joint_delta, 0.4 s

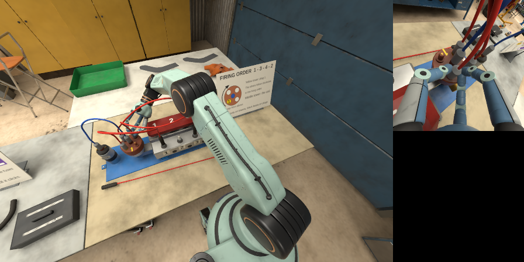R joints -16 55 60 51 90 -36, 484 351 177, -53 67 -52, 79 61 -2, 12, tips 0 -22 147, 10 8 146, -1 8 142. Torso joints 305. Base. Head -20 55. Camera 36 183 697, 54 -19 -82, -34 -94 0

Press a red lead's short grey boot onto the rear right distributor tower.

R495513477489511495488t500523489i484488489m510482488 B500500500
